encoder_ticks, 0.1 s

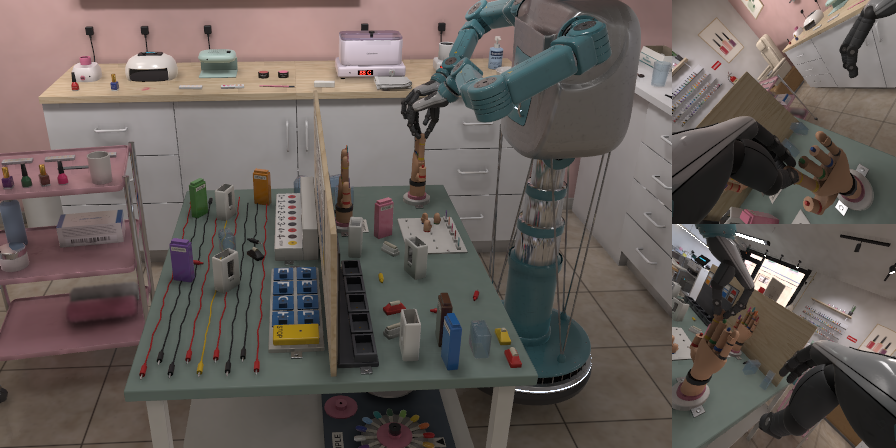R joints 50 75 -90 129 -24 -25 101, 384 -196 207, 28 36 -89, 84 36 41, 58, tips 15 10 124, 21 83 125, 4 83 125. L joints 72 26 -93 122 28 -84 82, 403 21 231, 5 -1 -100, -96 28 -5, 3, tips 15 -37 124, 21 -54 125, 4 -56 125. Torso joints 416. Base. Camera 764 1960 921, -5 -89 -45, -100 5 0
2612,2904,1021,3519,1780,1761,3199,58,15,10,124,21,83,125,4,83,125,2867,2340,990,3434,2364,1093,2983,3,15,-37,124,21,-54,125,4,-56,125,416,0,0,2048

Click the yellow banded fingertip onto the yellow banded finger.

2616,2903,1020,3516,1786,1764,3196,58,15,10,124,21,83,125,4,83,125,2852,2344,979,3422,2350,1106,2983,0,17,-54,117,20,-43,121,4,-50,123,416,0,0,2048
